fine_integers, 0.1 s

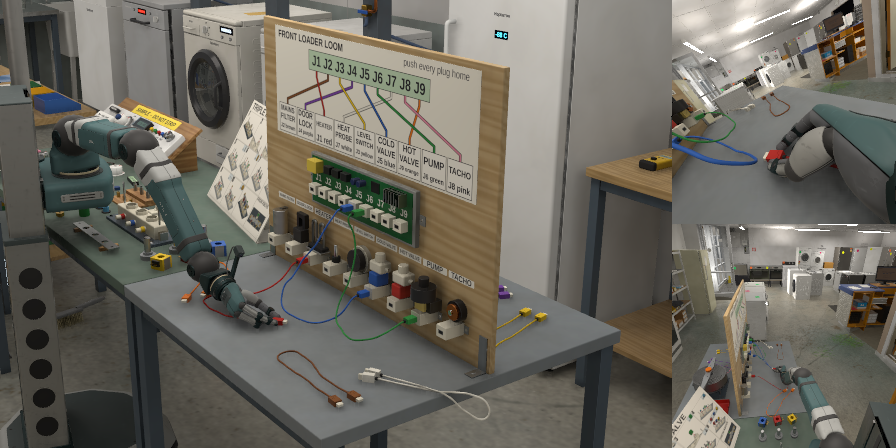R 405 -747 13, 80 -43 -42, -47 -88 0, 7, tips 15 30 124, 16 60 126, 6 43 74. Base. Camera -172 -2819 995, 31 89 -33, 94 -33 -1
40468,-74717,1266,23781,-5934,15137,704,1537,2961,12438,1597,5998,12585,610,4333,7432,0,0,0

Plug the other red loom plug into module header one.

40468,-74717,1263,23791,-5920,15148,0,1637,3961,12138,1697,4998,12185,610,4325,7143,-3,0,4
